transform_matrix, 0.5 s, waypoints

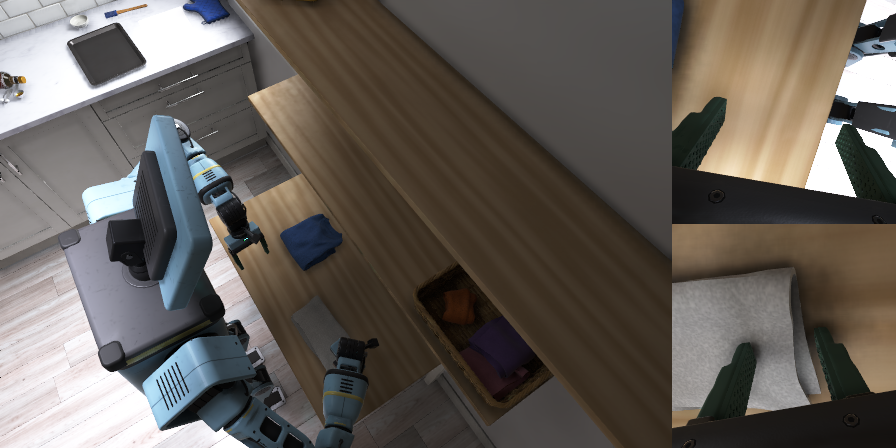R 334 -295 817, -1 11 -99, 12 -99 -11, 49. L 248 147 903, 1 -37 -93, -100 -9 3, 90. Base. Camera 158 -553 2236, 26 43 -87, 85 -53 -1
right matrix: 0.993 0.120 -0.015 0.334 0.121 -0.987 0.106 -0.295 -0.002 -0.107 -0.994 0.817; gripper: 0.049
left matrix: 0.094 -0.996 0.008 0.248 -0.926 -0.090 -0.367 0.147 0.366 0.027 -0.930 0.903; gripper: 0.090
base: 0.000 0.000 0.000

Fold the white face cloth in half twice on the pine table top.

right matrix: 0.993 0.120 -0.020 0.334 0.122 -0.982 0.143 -0.290 -0.002 -0.144 -0.990 0.818; gripper: 0.036
